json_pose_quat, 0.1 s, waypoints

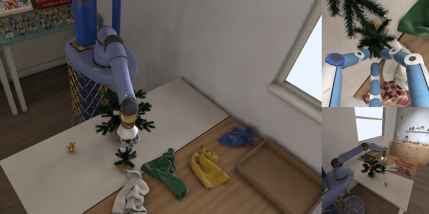R 621 -264 166, -1 0 -100, 100 0 -1, 22, tips 0 -19 145, 16 9 145, -16 9 145. Base. Camera 1257 -789 1211, -48 55 -68, 66 74 13
{"arm": {"position": [0.621, -0.264, 0.166], "rotation": [0.002, -0.706, -0.708, 0.002], "gripper": 0.022, "thumb": [0.000, -0.019, 0.145], "index": [0.016, 0.009, 0.145], "middle": [-0.016, 0.009, 0.145]}, "base": [0.000, 0.000, 0.000]}

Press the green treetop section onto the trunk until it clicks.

{"arm": {"position": [0.620, -0.264, 0.154], "rotation": [0.002, -0.707, -0.708, 0.001], "gripper": 0.027, "thumb": [0.000, -0.021, 0.147], "index": [0.018, 0.010, 0.147], "middle": [-0.019, 0.011, 0.147]}}
